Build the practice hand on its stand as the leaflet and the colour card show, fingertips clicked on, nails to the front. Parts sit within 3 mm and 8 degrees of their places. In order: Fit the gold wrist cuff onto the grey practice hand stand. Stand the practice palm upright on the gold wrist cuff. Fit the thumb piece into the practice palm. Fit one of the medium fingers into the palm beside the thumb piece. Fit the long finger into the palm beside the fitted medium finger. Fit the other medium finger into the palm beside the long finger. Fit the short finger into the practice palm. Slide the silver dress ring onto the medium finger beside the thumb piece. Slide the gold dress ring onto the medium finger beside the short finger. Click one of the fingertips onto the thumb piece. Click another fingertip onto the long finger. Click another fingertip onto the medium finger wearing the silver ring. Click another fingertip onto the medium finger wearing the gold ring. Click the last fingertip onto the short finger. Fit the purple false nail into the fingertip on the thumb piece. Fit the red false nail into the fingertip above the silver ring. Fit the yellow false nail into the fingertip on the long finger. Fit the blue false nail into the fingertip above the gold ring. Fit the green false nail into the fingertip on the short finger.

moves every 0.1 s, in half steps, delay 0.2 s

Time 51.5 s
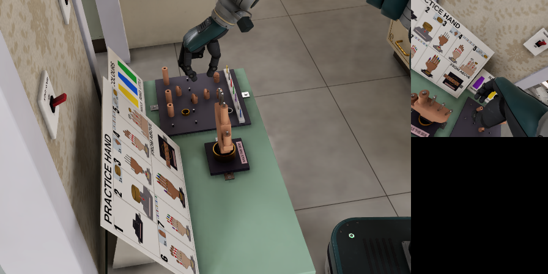C544 R489672486497600497401497485023t515528625i524566626m506566625r490540566l478540559e560635557

R455544593
R455544590e516526523
R455544593e516520520
R455544593e511522515
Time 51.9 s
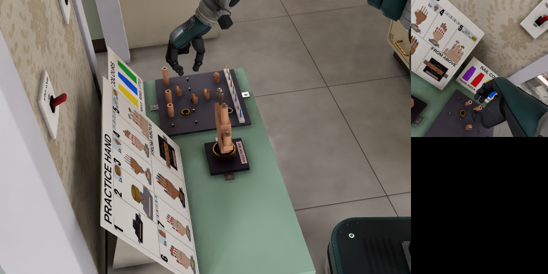C544 R480681503498600498401498485023t515528625i524566626m506566625r490540566l478540559e564643565

R455544593503502500500
R455544593
R455544593501500499500
R457546592
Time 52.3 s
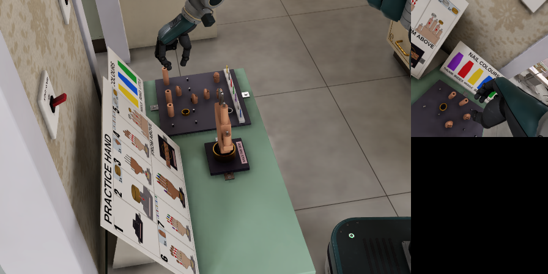C544 R469691525498600499401498486023t515528625i524566626m506566625r490540566l478540559e567647568

R463546575
R478548547
R492538521
R500518506
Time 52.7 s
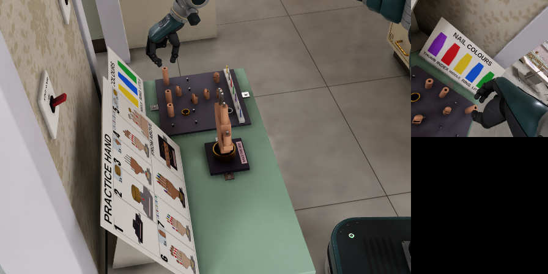C544 R461700541499600499401499486023t515528625i524566626m506566625r490540566l478540559e565653567

R501502499
hold
hold
R500510497
R500520497501500501500
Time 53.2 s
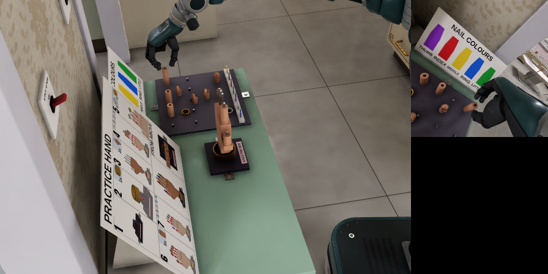C544 R460705544499600499401499486023t515528625i524566626m506566625r490540566l478540559e565656566

R501524499
R504520499e494504497
hold
R501502499
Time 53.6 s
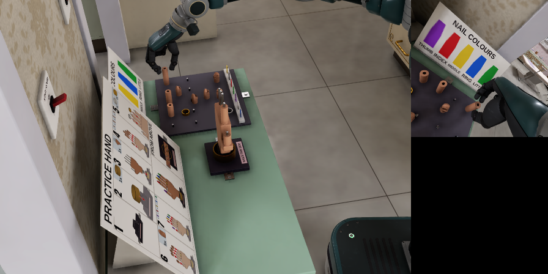C544 R460709544499600500401499486023t515528625i524566626m506566625r490540566l478540559e564657566

hold
hold
Rt500503500i500495500m500497500
Rt500506500i500493500m500495500
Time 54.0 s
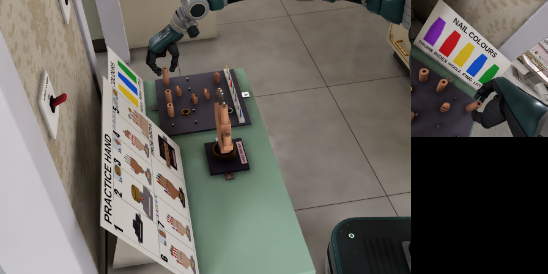C544 R460710545498600500401498486023t515528625i524566626m506566625r490540566l478540559e564657566

Ri500493499m500495500
R503498497t500505500i500493499m500495500
Rt500505500i500494500m500495500
Rt501500500i499500500m500495500
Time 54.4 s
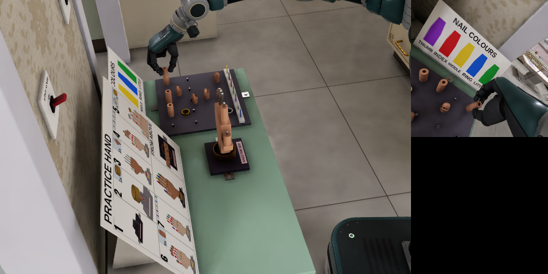C544 R459710544498600500401498486013t515532625i524559626m506561625r490540566l478540559e564657566

Rt501505498i499498499m500499499
Rt501511497i499496498m500497498r500500498l501500499
Rt501515495i499493497m500496497r500500497l501500497
Rt501511497i499494498
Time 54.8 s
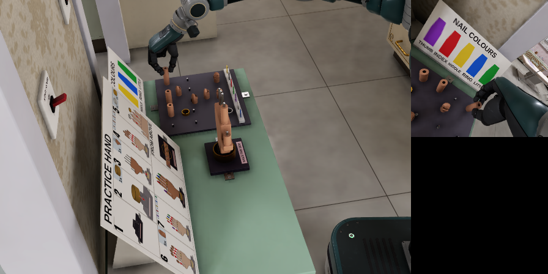C544 R460710544498600500401498486011t515533625i524558626m506559626r490540566l478540559e564657566

R503492497r500500497
R506470492r500500497l501500498
R509442483500502500500t502510497m499494498l501501498
R520424463t502511497r500500497l500500498
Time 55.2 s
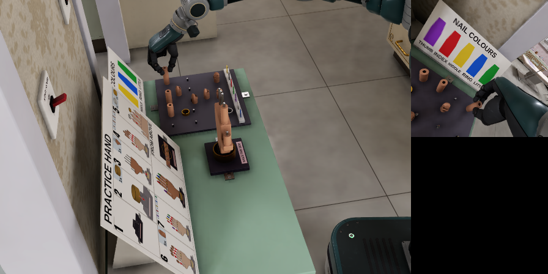C544 R460709544499600500401498486009t514534624i524557625m507559625r490540562l479540556e564657566

R531418442501502499500l500500498
R538418429501504499500r500501497l500500498
R538420427t502513496i498494498m500494497l500501498e501460499
R540428425500504500500t502514495i498493497m500493496r500501498l500501498e499462496
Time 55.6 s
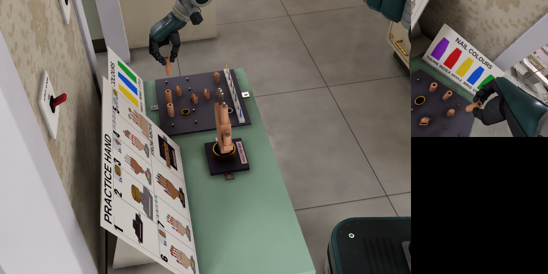C544 R464694536499600500401499487009t514534624i524557625m506559625r490540559l479540554e566651568

R543432420m500493497r500501498e495464491
R543438414500504500500l500501499e495466488
R546444411499504499500i499493498r499501499
R548452407499504499500
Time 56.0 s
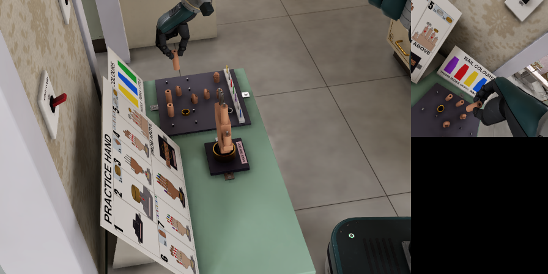C544 R471681523498600500401498490008t514535624i524557625m506559625r490541557l478541552e566643568

R549454409500504500500
R548454407500504500500
R548454407e479464462
R548454407500504497500
